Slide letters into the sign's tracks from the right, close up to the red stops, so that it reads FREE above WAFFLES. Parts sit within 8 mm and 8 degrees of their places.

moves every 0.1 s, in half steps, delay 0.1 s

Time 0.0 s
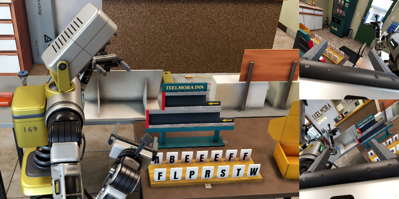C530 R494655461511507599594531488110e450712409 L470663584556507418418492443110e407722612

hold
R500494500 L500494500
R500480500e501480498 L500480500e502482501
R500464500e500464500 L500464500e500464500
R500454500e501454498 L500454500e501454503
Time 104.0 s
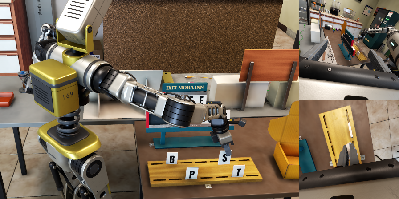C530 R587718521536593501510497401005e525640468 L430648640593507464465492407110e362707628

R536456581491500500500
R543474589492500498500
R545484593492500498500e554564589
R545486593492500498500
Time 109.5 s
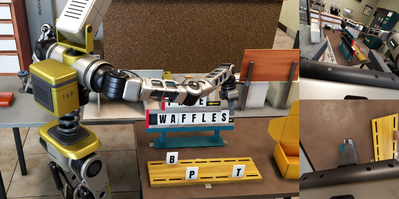C530 R602715586519596482510480403000e543662542 L430648640593507464465492407110e362707628

R460506494497506530500
R469504495497504519500
R480504496498502508500
R486502497
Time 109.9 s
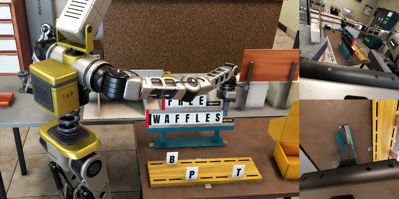C530 R594716585499598479510479403000e542661546 L430648640593507464465492407110e362707628

R489500499
R494500499
hold
hold
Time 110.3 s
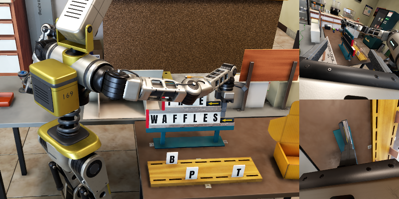C530 R592716584498598479510479403000e543663544 L430648640593507464465492407110e362707628

R505496498
R514490496500500500540
R525478484502500496500
R529464468507498492540
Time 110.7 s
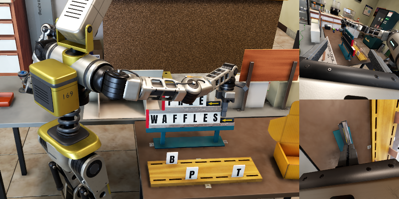C530 R593715584498598479510479403019e543662545 L430648640593507464465492407110e362707628

R525448450509498487520
R514436437510500485521
R501430430510500485500
R492428430510498485500
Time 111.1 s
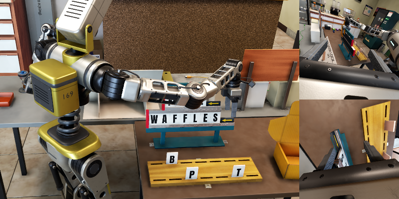C530 R598705574506599485509484402080e546660529 L430648640593507464465492407110e362707628

R478430431510498485500
R468430433511498483500
R464432433511498483500
R463432434510498485500
